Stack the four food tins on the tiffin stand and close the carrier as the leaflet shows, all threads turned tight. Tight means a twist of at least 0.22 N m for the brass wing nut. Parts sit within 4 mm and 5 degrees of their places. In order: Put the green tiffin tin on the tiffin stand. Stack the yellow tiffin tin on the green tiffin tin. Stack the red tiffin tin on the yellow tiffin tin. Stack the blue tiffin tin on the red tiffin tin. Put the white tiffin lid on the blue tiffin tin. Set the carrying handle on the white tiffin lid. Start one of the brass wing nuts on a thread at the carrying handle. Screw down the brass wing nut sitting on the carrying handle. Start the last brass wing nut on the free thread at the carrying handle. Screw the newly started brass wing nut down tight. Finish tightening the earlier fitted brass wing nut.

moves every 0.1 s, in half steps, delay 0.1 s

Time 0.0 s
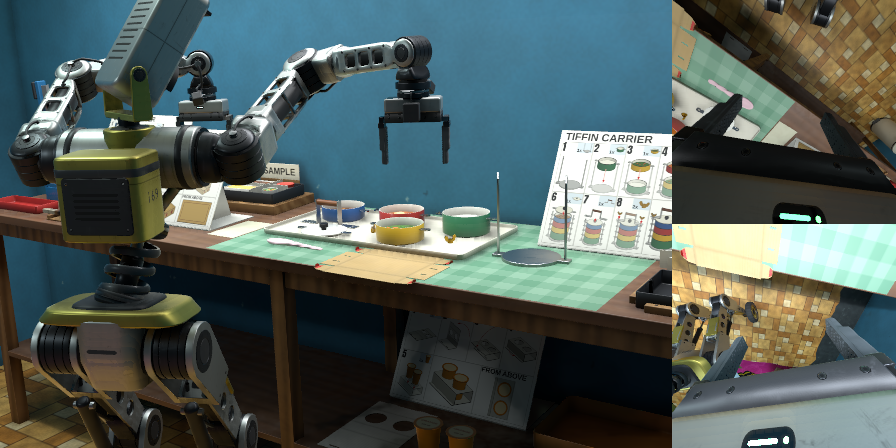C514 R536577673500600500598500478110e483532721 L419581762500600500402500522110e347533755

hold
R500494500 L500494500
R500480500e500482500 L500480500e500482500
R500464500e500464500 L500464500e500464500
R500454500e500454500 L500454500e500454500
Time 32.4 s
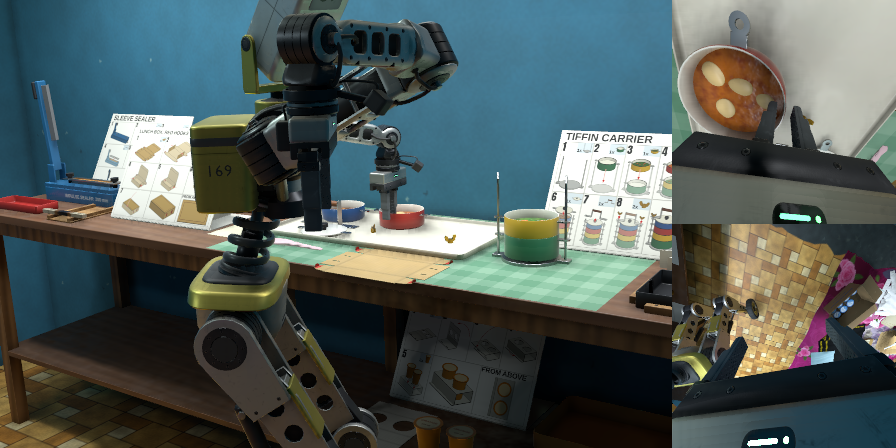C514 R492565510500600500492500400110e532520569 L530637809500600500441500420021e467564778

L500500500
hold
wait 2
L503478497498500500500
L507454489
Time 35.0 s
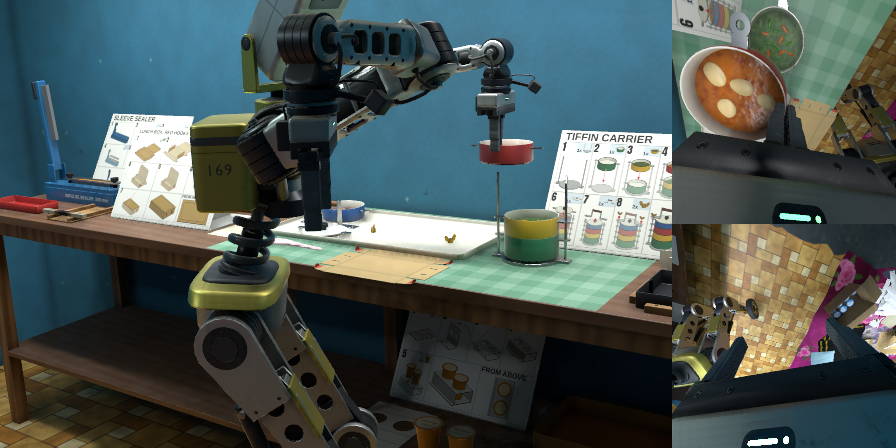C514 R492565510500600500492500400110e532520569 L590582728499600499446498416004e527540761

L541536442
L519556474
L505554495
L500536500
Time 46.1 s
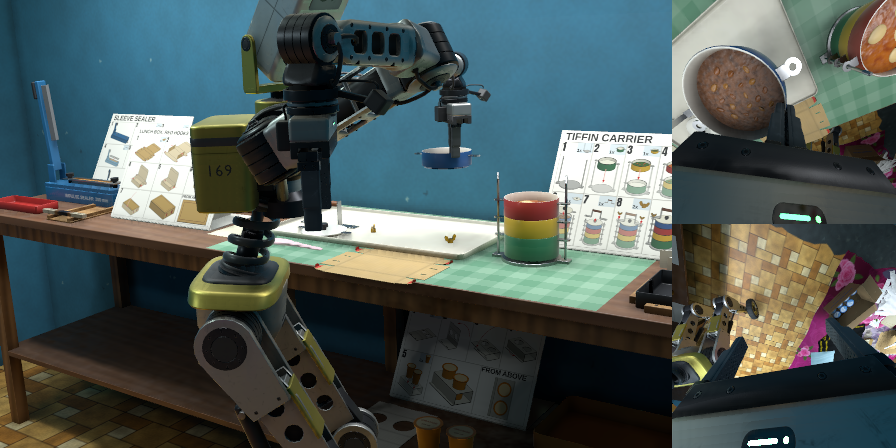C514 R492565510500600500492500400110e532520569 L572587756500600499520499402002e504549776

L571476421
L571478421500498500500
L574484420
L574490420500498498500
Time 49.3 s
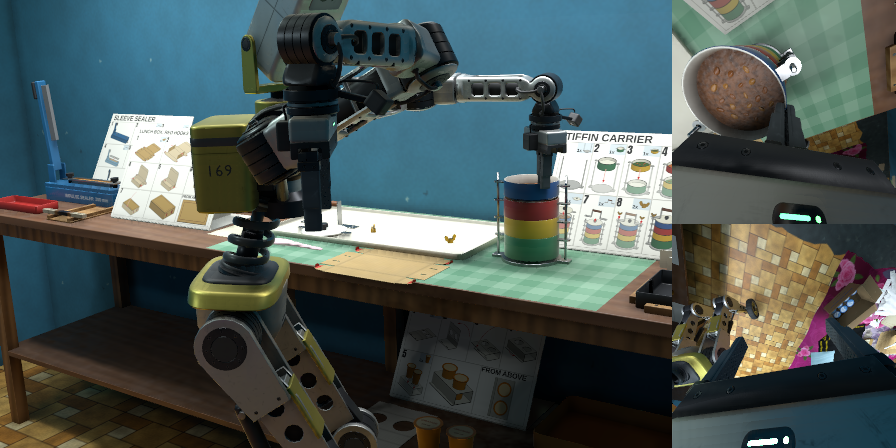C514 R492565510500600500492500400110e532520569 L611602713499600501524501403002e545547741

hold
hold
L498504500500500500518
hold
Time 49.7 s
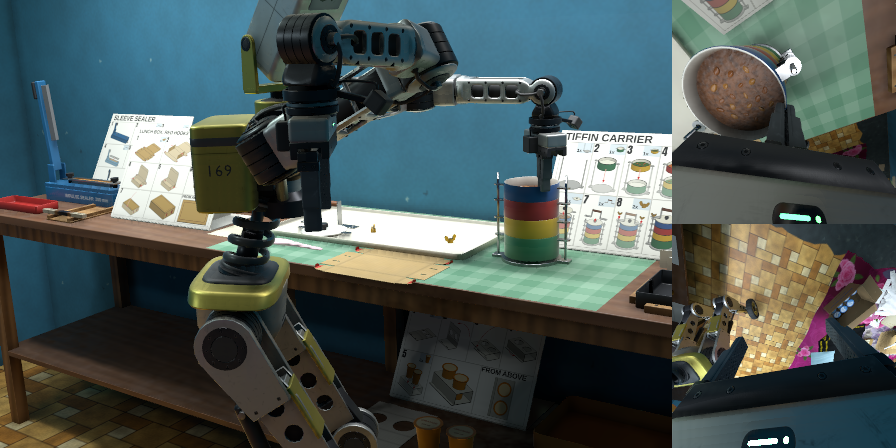C514 R492565510500600500492500400110e532520569 L611603713500600501524501403016e545547742

L500502500
hold
L500496500
L498478501
L493458504498502500500
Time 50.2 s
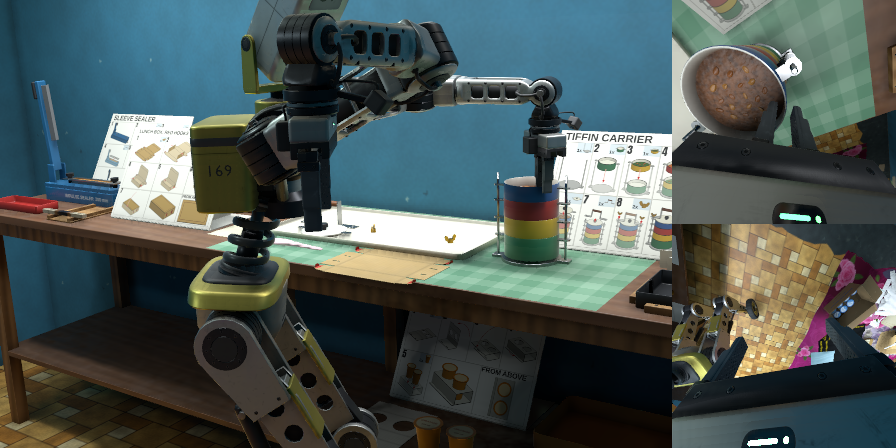C514 R492565510500600500492500400110e532520569 L611603713500600501524501403020e545548742

L469448523498506500500e472474536
L441452547498512500500e450474566
L418464564498516500500
L406478569500518502500
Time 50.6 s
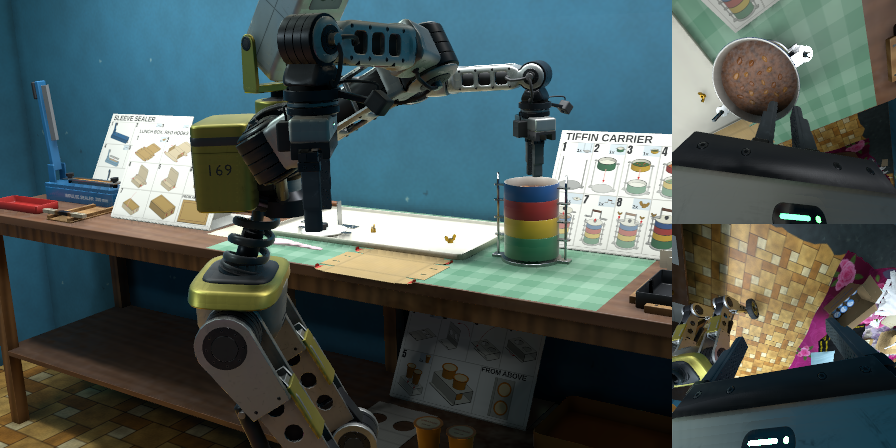C514 R492565510500600500492500400110e532520569 L604593718500600500519500402020e539543749

L403488573500520502500
L403496575500520502500
L400508576500520502500
L403518575500520500500
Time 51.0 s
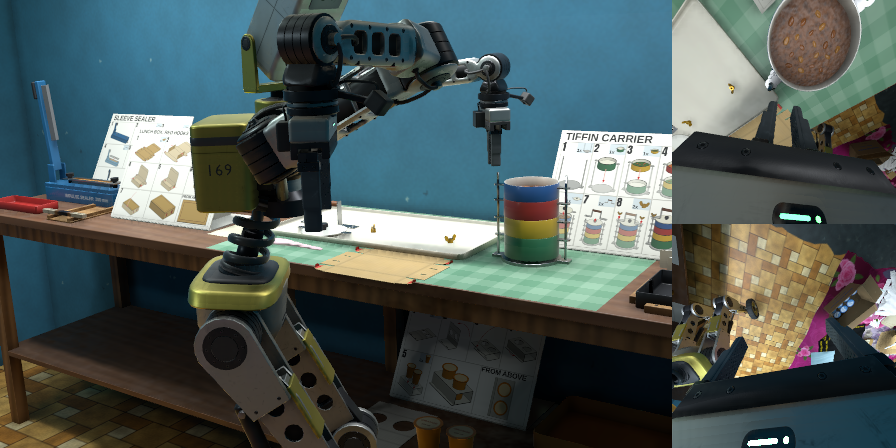C514 R492565510500600500492500400110e532520569 L584590733500600500505500400020e521545767

L403528573500520500500
L406536571500518502520
L406540571500518502500
L408540572500518502500
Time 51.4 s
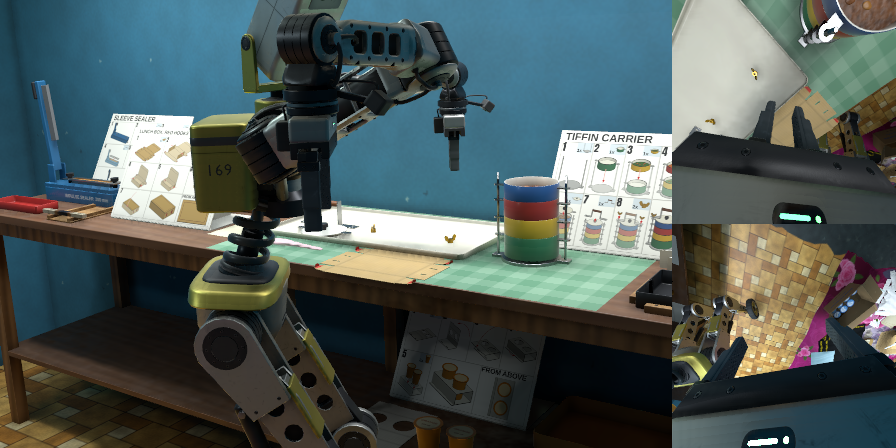C514 R492565510500600500492500400110e532520569 L564596749501600500491500400039e498552778

L408540570500518502500e392540504
L408542570502518500500e390540495
L409542568500518500500e392540485
L408540570500518502500e396532478
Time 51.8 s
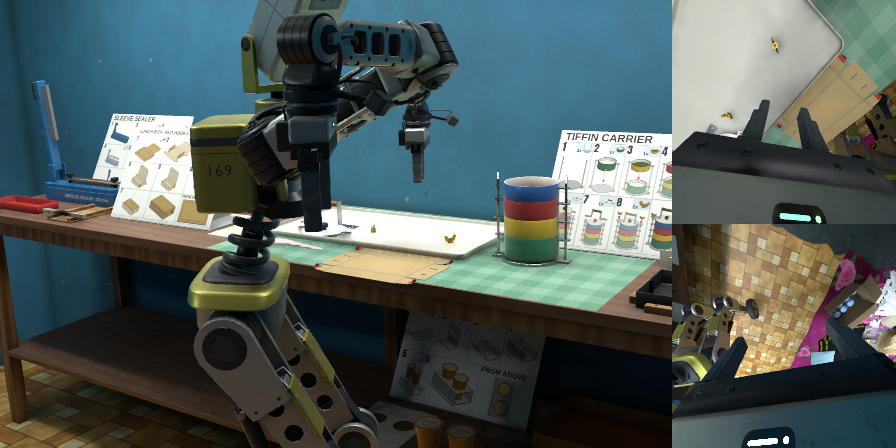C514 R492565510500600500492500400110e532520569 L541605766501600500476500403040e468563778

L408540570500520502500e402524471
L408540570502520500500e410522465
L408542570500518500500e419514463
L408542570500518500500e427512461
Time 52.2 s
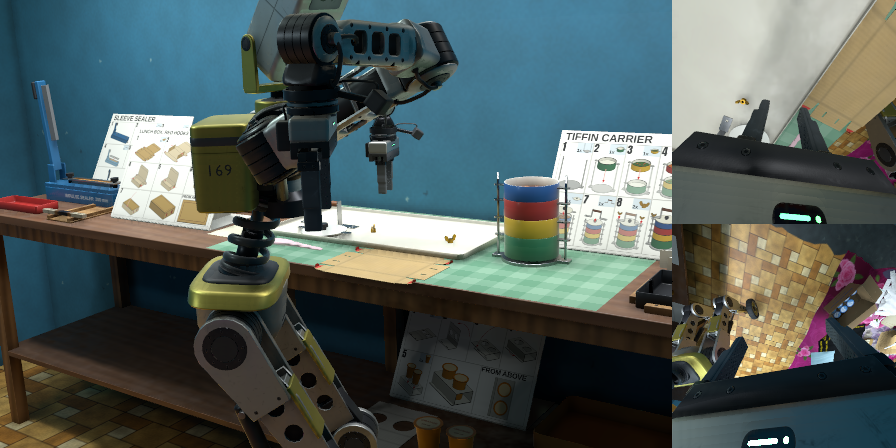C514 R492565510500600500492500400110e532520569 L522614782500600500462500407040e448567772

L408540570500518500500e437510462
L408540570502518500500e447506464
L411540568502518500500e456502468
L416538563500518500500e469502476
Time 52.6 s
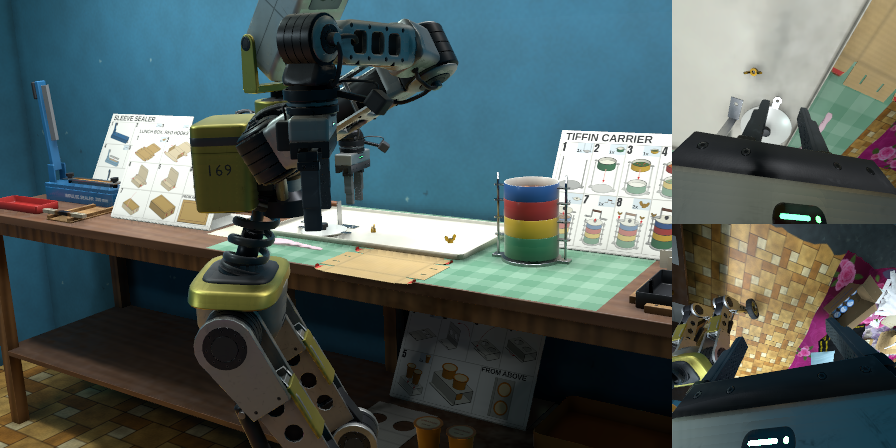C514 R492565510500600500492500400110e532520569 L504622795500600500452500412040e439569766

L429532554500516500500e478502482
L442526543502512500500e486502488
L459518531502508500500e492504492
L474510520500506500500
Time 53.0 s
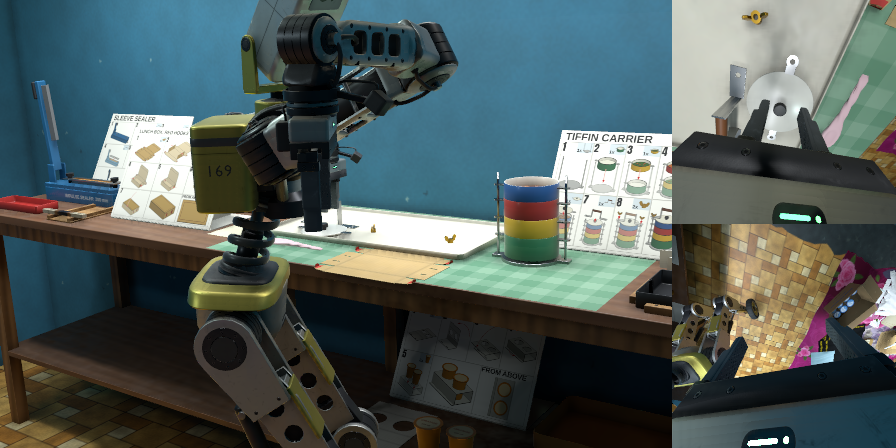C514 R492565510500600500492500400110e532520569 L489629807500600500442500418040e433569761

L489504510
L497502503
hold
hold
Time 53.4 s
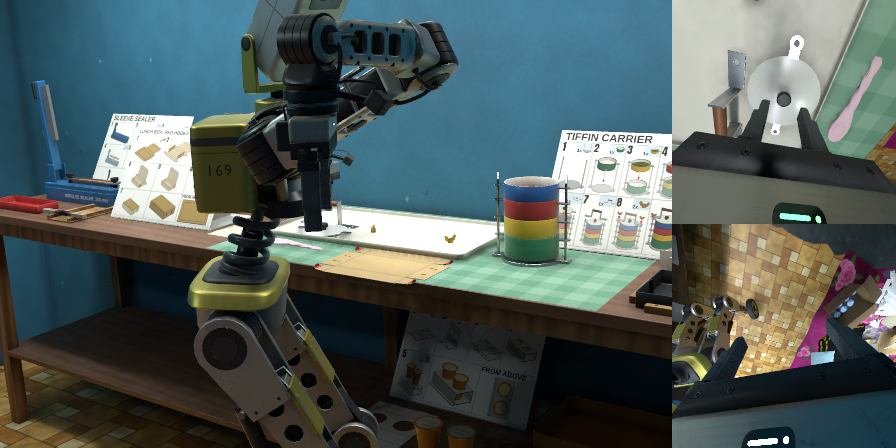C514 R492565510500600500492500400110e532520569 L485631810500600500440500420040e433570761

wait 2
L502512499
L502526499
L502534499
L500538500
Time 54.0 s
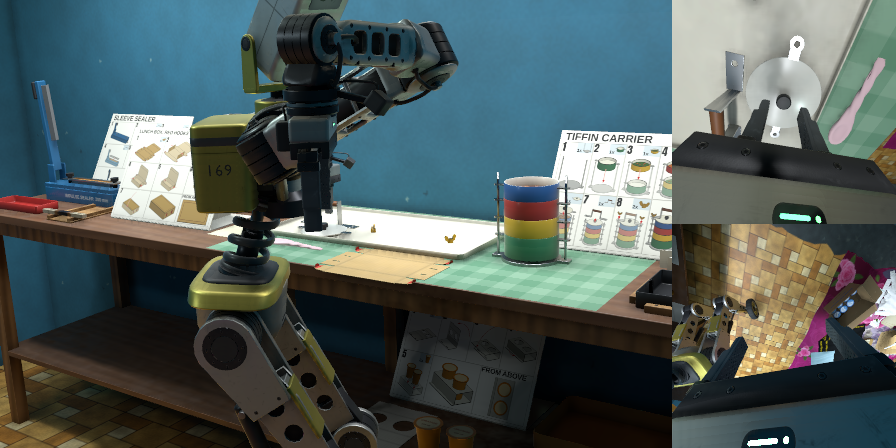C514 R492565510500600500492500400110e532520569 L486633810500600500440500420040e433570761

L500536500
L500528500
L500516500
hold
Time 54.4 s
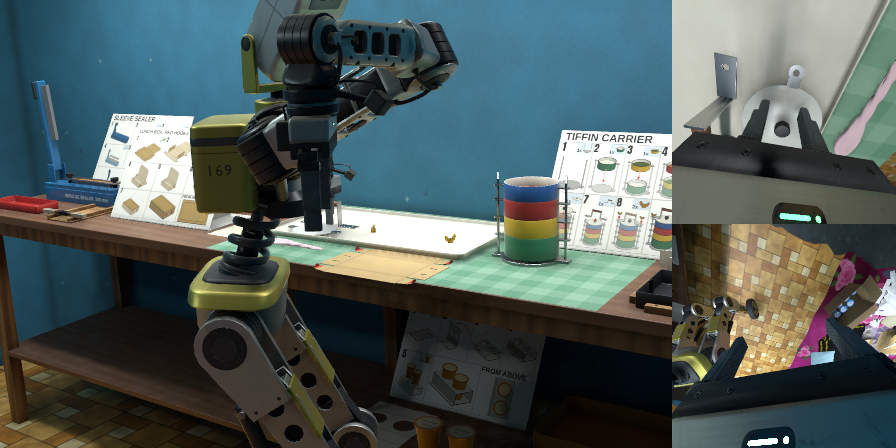C514 R492565510500600500492500400110e532520569 L486641810500600500440500420040e434572761

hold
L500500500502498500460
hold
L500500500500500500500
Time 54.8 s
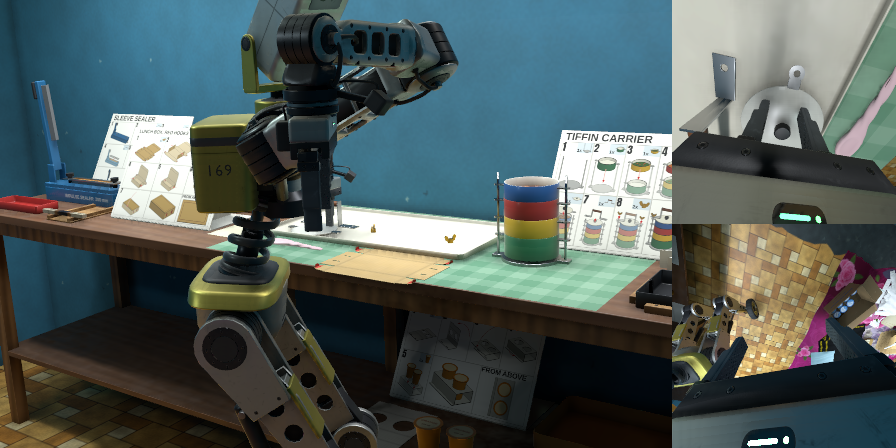C514 R492565510500600500492500400110e532520569 L486641810500600500441500420020e434572761

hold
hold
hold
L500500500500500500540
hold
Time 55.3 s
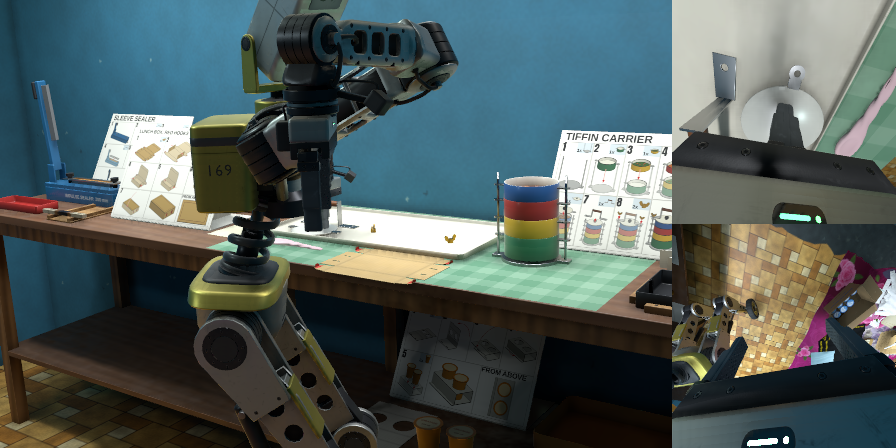C514 R492565510500600500492500400110e532520569 L486641810500600500440500420000e434572761

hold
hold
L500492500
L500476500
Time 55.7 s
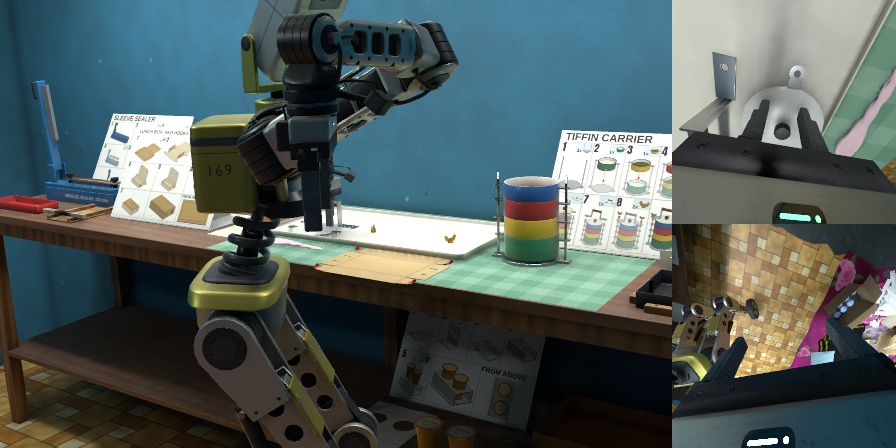C514 R492565510500600500492500400110e532520569 L486641810500600500440500420040e434572761

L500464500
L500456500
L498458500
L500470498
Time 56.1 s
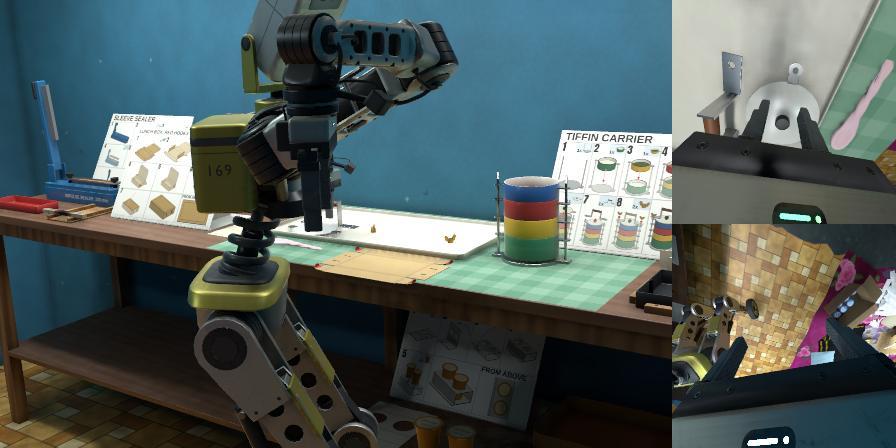C514 R492565510500600500492500400110e532520569 L486634810500600500440500420040e433569761

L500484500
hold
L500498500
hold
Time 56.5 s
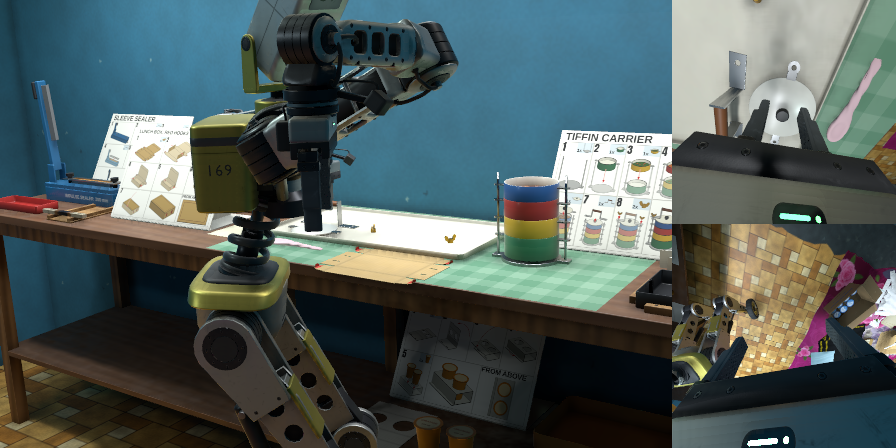C514 R492565510500600500492500400110e532520569 L486630810500600500440500420040e433567761

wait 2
L483502510
L467508516
L467526516e492514490
L479544511500502498500
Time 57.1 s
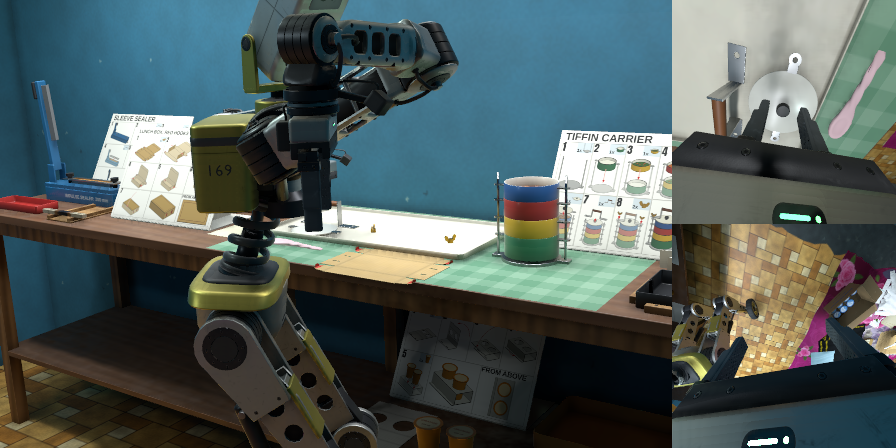C514 R492565510500600500492500400110e532520569 L482631811500600500440500420040e432567761

L490548506
L496540501500500500500
L500524500e505496505
hold
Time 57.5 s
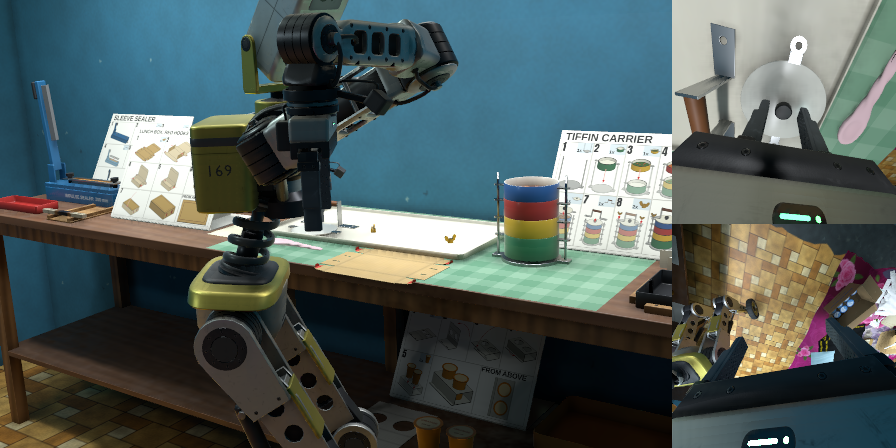C514 R492565510500600500492500400110e532520569 L479640813500600500440500420040e432571760

hold
L500498500500500500460
hold
hold
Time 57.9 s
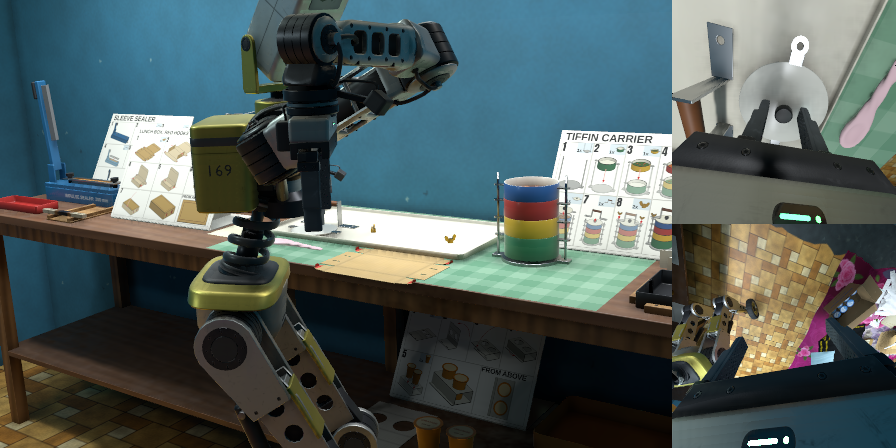C514 R492565510500600500492500400110e532520569 L479641813500600500440500420036e432570761

hold
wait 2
L500478498
L503452497
L513424491e494472500
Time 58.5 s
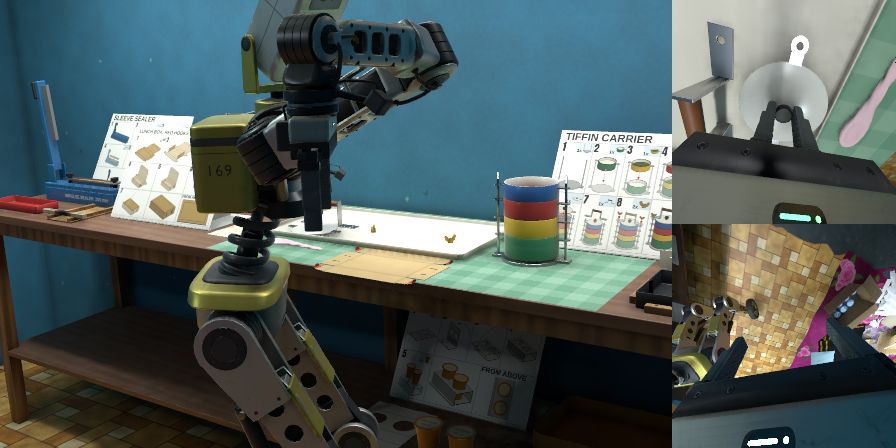C514 R492565510500600500492500400110e532520569 L479638813500600500440500420023e431567760

L527408484e496472501
L549414469e506472510
L569428453500498502500e515478516
L584446445e525488523
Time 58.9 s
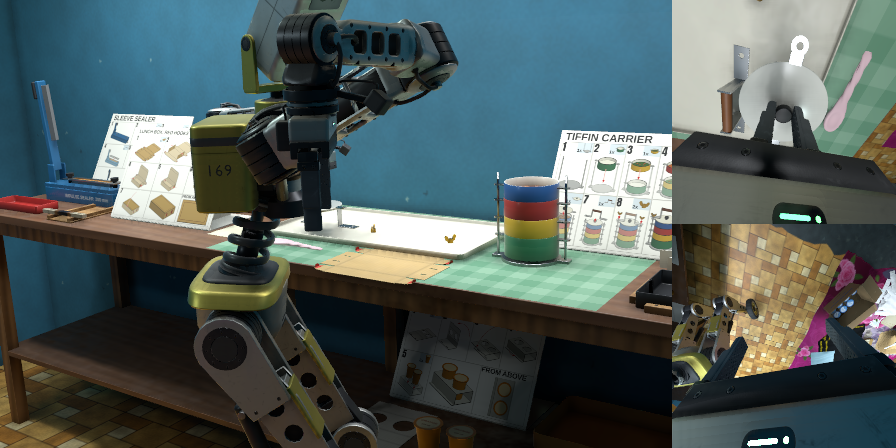C514 R492565510500600500492500400110e532520569 L485622809501600500440501420023e431563761

L591456442498498500500e536492530
L593464441e545492534
L592466438500498500500e551492535
L594466439e561494538
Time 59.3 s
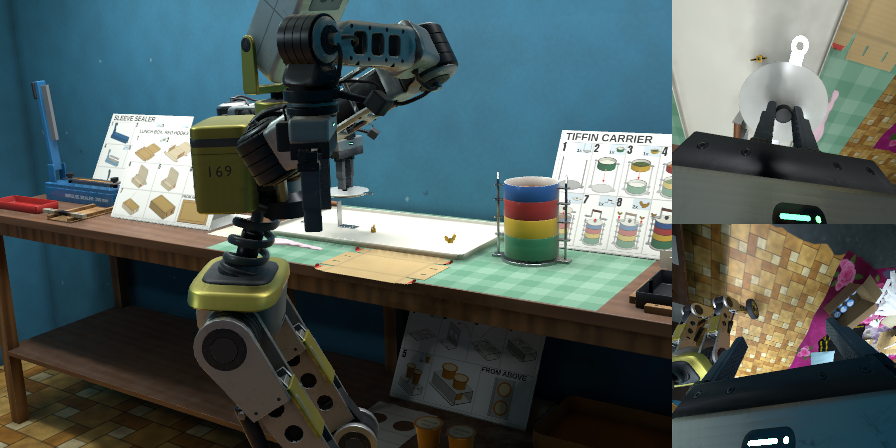C514 R492565510500600500492500400110e532520569 L504611797500600500441500419023e438560767

L594466439500498500500e567494537
L594464439e578496536
L594464439499498498500
L594466439
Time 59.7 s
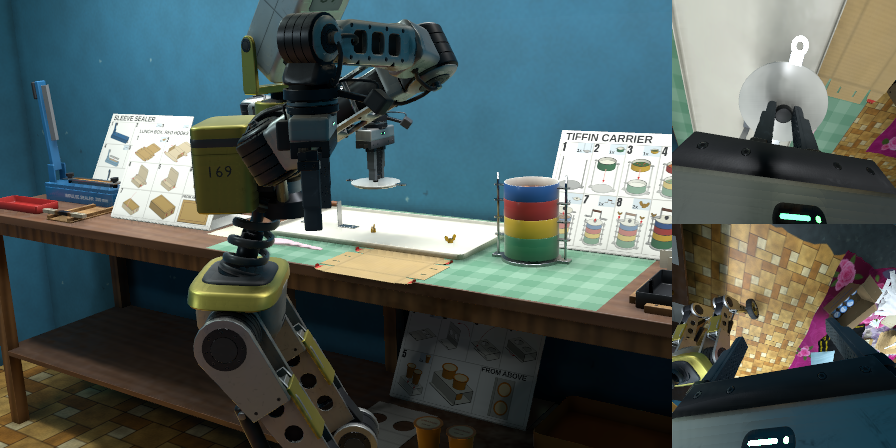C514 R492565510500600500492500400110e532520569 L524604783500600500442500418023e453559775

L592468438500498500500
L594466439
L594466439500498500500
L591464440
